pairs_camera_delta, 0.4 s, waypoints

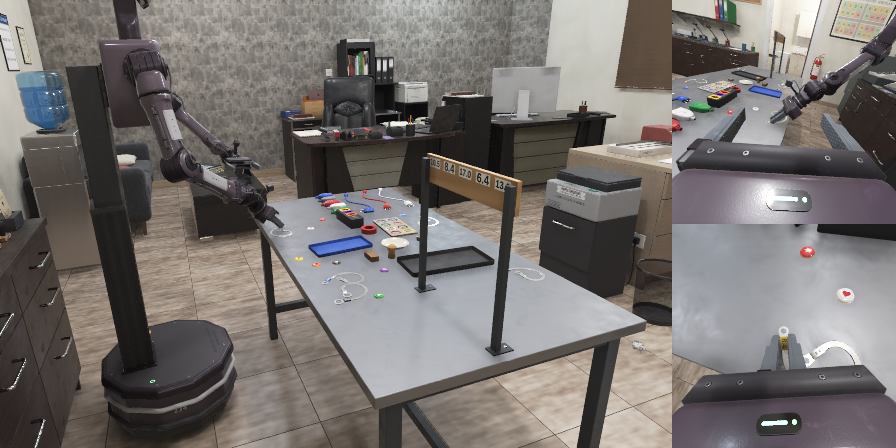R -233 1 1900, 53 52 67, 67 23 -70, 11. L -400 -248 2053, 54 33 -78, -84 11 -53, 110. Base. Camera 634, -3 -94 -33

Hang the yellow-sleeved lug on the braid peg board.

R: position x=+6 y=-138 z=-77 rotation rx=+21.0 ry=-11.9 rz=-0.6 grip=-11 | L: position x=+0 y=+0 z=+0 rotation rx=+0.1 ry=+0.0 rz=+0.0 | base forward=+0 left=+0 turn_left=+0.0
